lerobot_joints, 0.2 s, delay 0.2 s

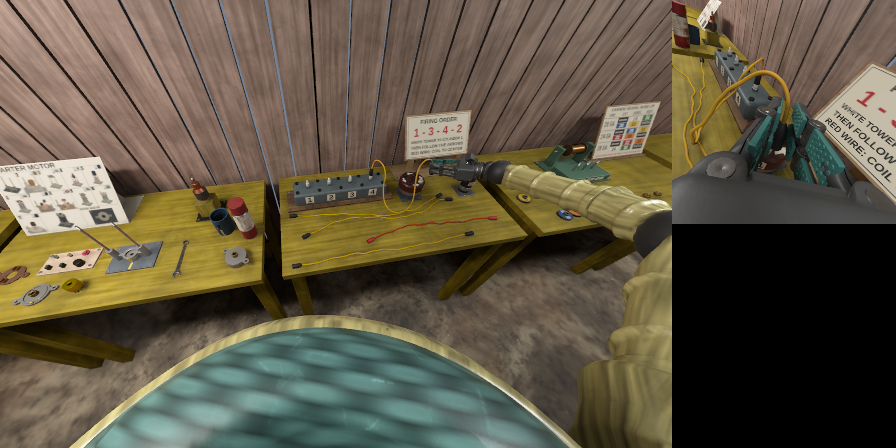R joints 88 46 66 64 12 -51 66, 972 -274 982, 35 91 -23, 94 -34 8, 16. Torso joints 705. Base. Camera 127 11 1549, 63 10 -77, 16 -99 0
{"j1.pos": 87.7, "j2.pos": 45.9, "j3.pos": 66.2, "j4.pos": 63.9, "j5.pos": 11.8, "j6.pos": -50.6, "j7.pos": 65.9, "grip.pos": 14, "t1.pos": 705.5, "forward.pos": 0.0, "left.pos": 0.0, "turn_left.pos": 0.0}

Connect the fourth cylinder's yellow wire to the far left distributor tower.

{"j1.pos": 78.9, "j2.pos": 41.9, "j3.pos": 76.1, "j4.pos": 63.1, "j5.pos": 23.9, "j6.pos": -46.8, "j7.pos": 58.2, "grip.pos": 0, "t1.pos": 704.3, "forward.pos": 0.0, "left.pos": 0.0, "turn_left.pos": 0.0}
